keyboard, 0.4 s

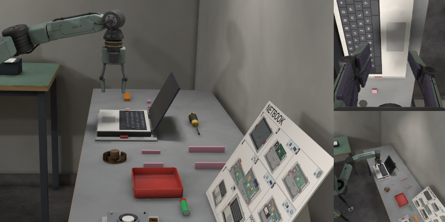R -178 439 1813, 0 100 0, -100 0 -9, 60. Base. Camera 592, 1 28 96, 100 -4 0

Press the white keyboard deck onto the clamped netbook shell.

> a1 r2 w1
